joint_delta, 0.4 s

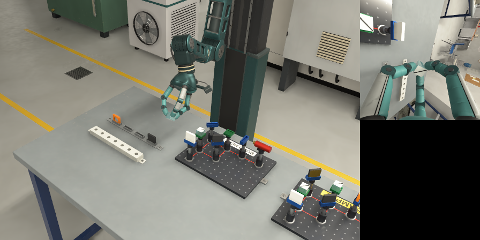R joints -9 7 115 19 -111 25, 514 110 1041, 72 15 -67, 68 -32 66, 23, tips 0 -18 152, 18 10 152, -18 10 152. Torso joints 832. Base. Camera 1305 788 1768, -63 -51 -59, -64 77 2

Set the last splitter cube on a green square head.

R481499503634508690485t500504498i491496496m508497496
